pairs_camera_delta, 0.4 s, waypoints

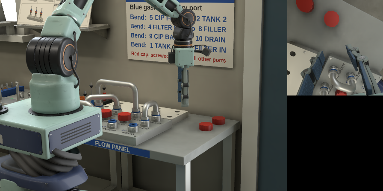R 139 10 1688, 2 97 23, 9 22 -97, 58. Base. Camera 527, -2 -97 -24

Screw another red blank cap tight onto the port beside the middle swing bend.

position x=+64 y=+36 z=+6 rotation rx=-0.2 ry=-40.1 rz=-9.7 grip=-1 | base forward=+0 left=+0 turn_left=+0.0
